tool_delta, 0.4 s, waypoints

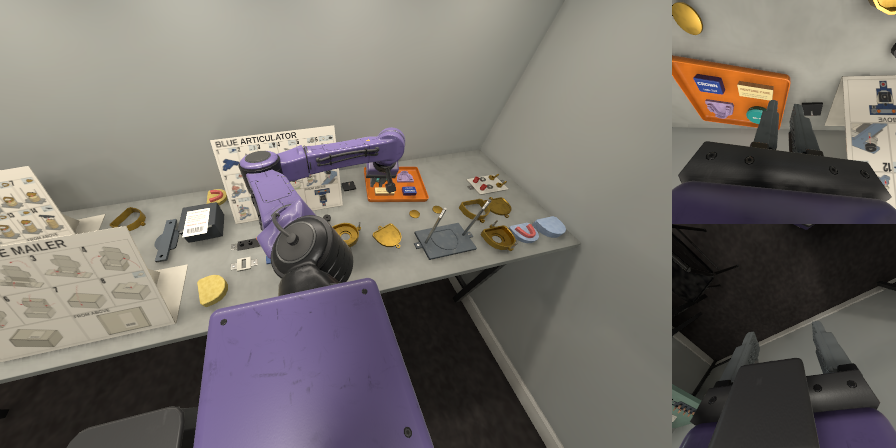R 427 323 -391, 1 100 0, 8 0 100, 73. L 144 537 611, 0 93 36, -100 0 1, 19. Base. Head 78 52. Camera 675, 0 79 62, 100 0 0

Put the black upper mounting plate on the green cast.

R500500500 L458529533471493432500 B500500500
